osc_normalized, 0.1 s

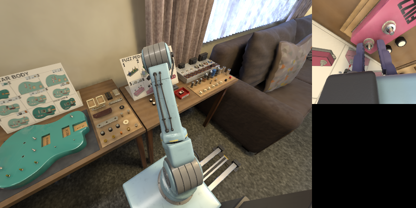R 570 -260 867, -1 1 -100, -84 55 1, 23. Camera 7 142 1448, 58 -37 -73, -54 -84 0

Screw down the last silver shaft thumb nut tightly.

[0.002, 0.016, -0.001, 0.006, -0.003, 0.354, 0.35]
